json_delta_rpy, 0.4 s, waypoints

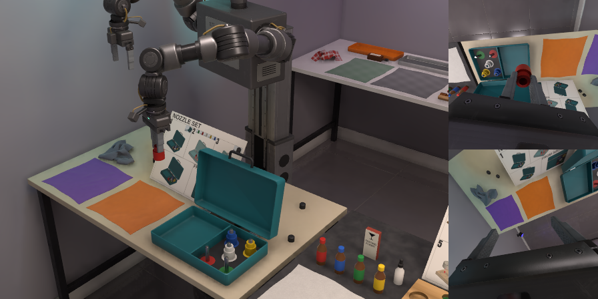R 522 -83 551, 0 0 -100, 0 100 0, 110. L 611 293 387, 0 -1 -100, -9 -100 1, 26. Base. Camera 1386 1721 1230, -52 -71 -47, -80 60 -2

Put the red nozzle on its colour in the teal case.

{"right": {"position": {"x": -1.5, "y": -0.6, "z": 0.6}, "rotation": {"roll": 0.1, "pitch": -0.2, "yaw": 0.0}}, "left": {"position": {"x": -0.9, "y": -0.9, "z": 1.2}, "rotation": {"roll": 0.1, "pitch": -0.1, "yaw": 0.0}, "grip": 0.18}, "base": {"forward": 43.8, "left": 4.1, "turn_left": 10.8}}
